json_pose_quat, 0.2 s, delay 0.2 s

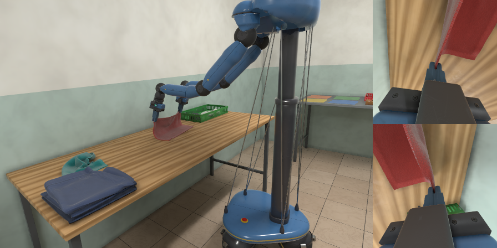R 706 -164 130, 28 0 -96, 96 -1 28, 4. L 705 202 144, 27 10 -96, -96 3 -26, 4. Base. Camera -211 1449 505, 46 -85 -26, -89 -46 -5
{"right": {"position": [0.706, -0.164, 0.130], "rotation": [0.098, 0.703, 0.697, 0.099], "gripper": 0.004}, "left": {"position": [0.705, 0.202, 0.144], "rotation": [0.131, -0.695, 0.705, -0.058], "gripper": 0.004}, "base": [0.000, 0.000, 0.000]}

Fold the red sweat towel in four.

{"right": {"position": [0.707, -0.163, 0.129], "gripper": 0.000}, "left": {"position": [0.705, 0.202, 0.143], "rotation": [0.134, -0.695, 0.704, -0.061], "gripper": 0.006}}
